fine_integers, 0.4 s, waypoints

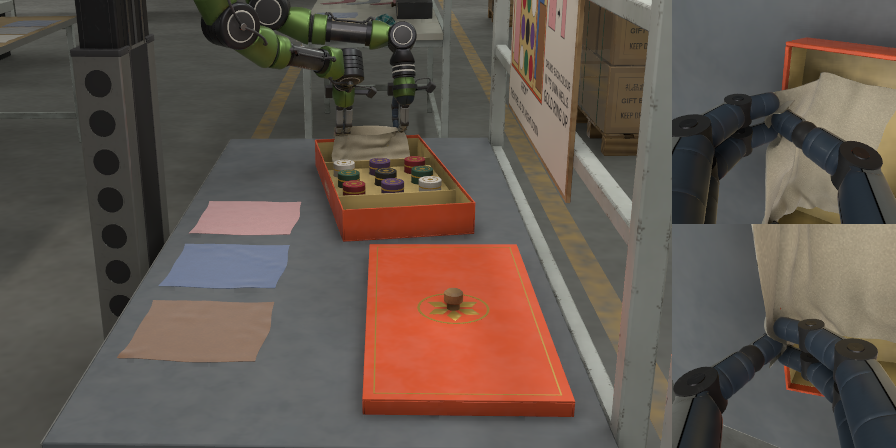R 394 232 897, -8 31 -95, 23 -92 -32, 0, tips 0 -9 145, 12 1 147, -12 1 146. L 548 270 896, -7 31 -95, 22 -92 -32, 0, tips 0 0 143, 12 -12 145, -12 -11 145. Base. Camera 672 -2089 1480, -12 93 -34, 99 12 -2
39447,23213,89657,-27998,-3504,617,0,0,-933,14535,1152,137,14656,-1152,145,14614,54849,27046,89604,-27958,-3334,464,0,0,-25,14272,1152,-1194,14524,-1151,-1087,14471,0,0,0

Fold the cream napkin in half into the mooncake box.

39402,23346,89544,-27850,-3495,621,0,0,1679,13049,1151,-1906,13528,-1151,-1723,13597,54772,27168,89490,-27838,-3317,498,0,0,-1913,13035,1151,391,13826,-1151,383,13775,-2,8,0
